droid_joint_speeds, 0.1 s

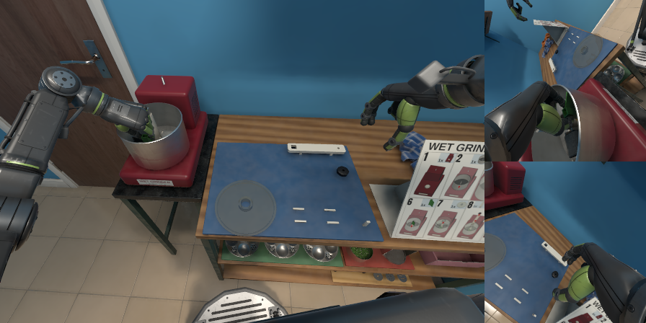R joints 91 90 -65 131 83 -82 43, 373 -345 330, 0 1 -100, 100 -2 0, 61, tips 15 9 124, 24 85 125, 6 85 126, -10 40 66, -22 39 60. L joints 62 31 -35 63 87 -91 -89, 590 205 191, 29 -9 -95, 24 97 -2, 7, tips 15 -31 124, 16 -60 125, 7 -45 62, -10 -43 56, -22 -42 51. Torso joints 415. Base. Head -9 50. Camera 98 -13 620, 63 -10 -77, -15 -99 0

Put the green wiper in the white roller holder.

[0.00, 0.00, 0.00, 0.00, 0.00, 0.00, 0.00, 0.36, 0.000, 0.000, 0.000, 0.000, 0.000, 0.000, 0.000, 0.000, 0.000, 0.000, 0.000, 0.000, 0.000, 0.000, 0.000, 0.00, -0.01, 0.00, -0.02, -0.01, 0.01, -0.02, 1.00, 0.000, 0.000, 0.000, 0.000, 0.000, 0.000, 0.000, 0.000, 0.000, 0.000, 0.000, 0.000, 0.000, 0.000, 0.000, 0.000, 0.000, 0.000, 0.00, 0.00, 0.00]
